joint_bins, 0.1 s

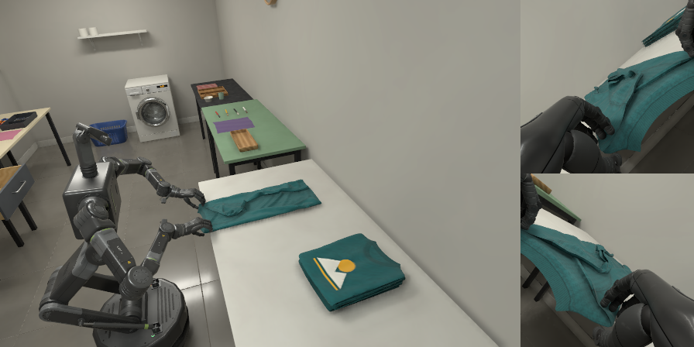R joints 45 52 -72 128 -13 -54 75, 468 -111 805, 50 18 -85, 80 29 53, 29, tips 15 25 124, 21 68 126, 4 70 125, -13 65 122, -28 69 109. L joints 48 55 -75 128 -13 -52 79, 471 123 807, 50 -18 -85, -80 29 -53, 27, tips 15 -25 124, 21 -66 126, 4 -68 126, -13 -65 122, -28 -70 109. Torso joints 224. Base. Camera 447 -1376 1817, 22 84 -50, 95 -29 -7

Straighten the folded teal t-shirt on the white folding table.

129 128 128 128 129 128 127 55 128 129 128 128 126 128 128 126 128 128 127 128 128 127 128 129 128 128 128 129 128 127 47 128 127 128 128 129 128 128 129 128 128 129 128 128 129 128 128 128 128 128
